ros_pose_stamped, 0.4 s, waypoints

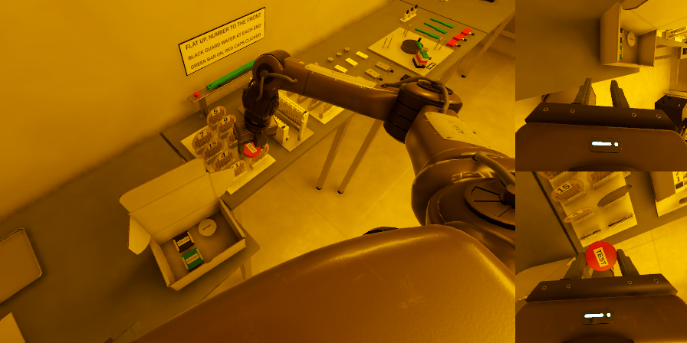R 548 -248 200, 18 5 -98, -9 -99 -7, 58. L 258 206 138, 42 -51 -75, 0 -82 57, 35. Base. Camera 116 -38 797, 49 -26 -83, -47 -88 0
right_pose: {position: {x: 0.5481, y: -0.2482, z: 0.2000}, orientation: {x: -0.994, y: 0.047, z: -0.089, w: 0.030}}
right_gripper: {position: 0.0579}
left_pose: {position: {x: 0.2583, y: 0.2061, z: 0.1377}, orientation: {x: 0.932, y: 0.064, z: 0.207, w: 0.290}}
left_gripper: {position: 0.0350}
base: {forward: 0.0000, left: 0.0000, turn_left: 0.000}

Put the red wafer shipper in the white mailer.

right_pose: {position: {x: 0.5485, y: -0.2480, z: 0.2001}, orientation: {x: -0.995, y: 0.047, z: -0.089, w: 0.027}}
right_gripper: {position: 0.0544}
left_pose: {position: {x: 0.2585, y: 0.2071, z: 0.1374}, orientation: {x: 0.932, y: 0.064, z: 0.207, w: 0.291}}
base: {forward: -0.0148, left: -0.0316, turn_left: -0.068}
